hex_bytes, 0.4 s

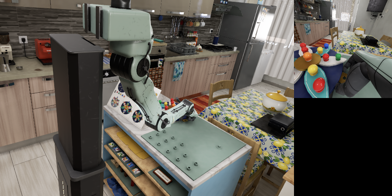R 366 785 1361, -21 89 40, 86 -2 51, 31, tips 21 23 148, 19 92 150, 8 53 89, -13 49 80. Base. Camera 812, 5 43 90, 99 -11 0

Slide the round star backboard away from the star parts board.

83883A8217E47F483FBF97DA80E8078057ED7FD800800800800800800800800800
